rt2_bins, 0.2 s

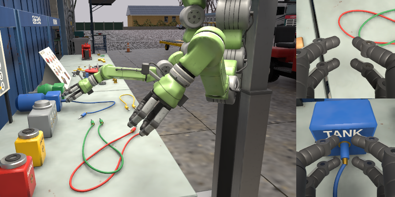R 737 -278 65, 87 -3 -49, -3 -100 -1, 16, tips 18 -16 147, 18 16 147, -18 17 146, -18 -16 146. L 491 480 184, 62 -16 -77, -25 -97 0, 16, tips 18 16 147, 18 -16 147, -18 -16 146, -18 16 147. Base. Camera 597 1068 427, -21 -94 -28, -98 22 -1

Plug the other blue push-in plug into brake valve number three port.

0 126 128 134 128 128 128 224 128 128 128 128 128 128 128 128 128 128 128 128 128 128 128 128 128 128 222 128 128 128 128 128 128 128 128 128 128 128 128 128 128 128
